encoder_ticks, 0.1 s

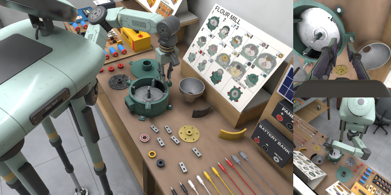R joints -28 111 66 118 60 99 25, 518 -228 945, 0 -1 -100, 84 -54 0, 24. Torso joints 552. Base. Camera -224 -598 1651, 59 38 -71, 53 -85 0
1732,3311,2798,3394,2730,3177,2332,24,552,0,0,2048

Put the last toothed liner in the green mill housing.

1818,3301,2816,3344,2755,3193,2456,24,552,0,0,2048
